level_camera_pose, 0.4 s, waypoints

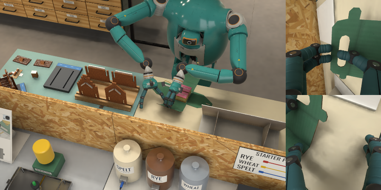R 11 1584 1303, 15 68 -72, -97 -4 -25, 126, tips 0 -74 146, 12 74 147, -12 74 147. L 89 1523 1220, -38 55 -75, 24 84 49, 9, tips 0 16 129, 12 -10 131, -12 -10 131. Base. Camera 2454, -2 76 65, 100 3 0
R503896576515568428403496475126t500500500i500500500m500500500 L522881555462555425524584549009t500500500i500500500m500500500 B500500500

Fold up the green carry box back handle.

Rt500500499 L521884552467568435530573561000t500495497i500505497m500505497
